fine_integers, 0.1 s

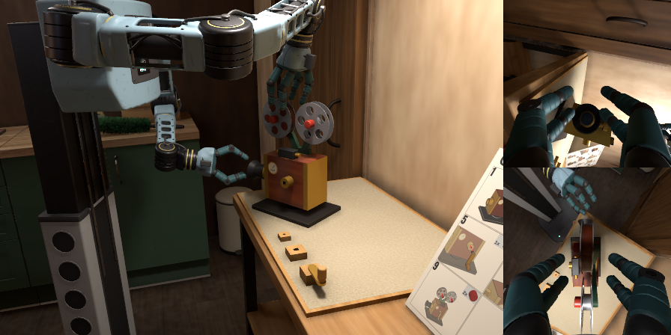R 450 47 297, -20 17 -97, 64 76 0, 59, tips 19 -38 131, 19 37 131, -19 37 131, -19 -37 131. L 314 165 89, 97 15 -20, 17 20 97, 37, tips 19 27 131, 19 -27 131, -19 -26 131, -19 26 131. Base. Camera 446 -983 456, -9 95 -31, 100 8 -5
45003,4687,29736,-9917,-27169,-1328,5948,1864,-3825,13087,1857,3744,13109,-1857,3723,13112,-1857,-3656,13097,31403,16485,8921,11182,15518,10925,3718,1858,2655,13140,1857,-2684,13101,-1857,-2622,13123,-1857,2644,13108,0,0,0

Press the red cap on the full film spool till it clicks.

44309,4849,27179,-9833,-27183,-1506,6606,1864,-4127,13086,1857,4146,13107,-1857,4125,13110,-1857,-4076,13094,32550,15263,8969,11192,15502,10937,3713,1858,2642,13140,1857,-2706,13101,-1857,-2631,13117,-1857,2576,13100,7,6,0
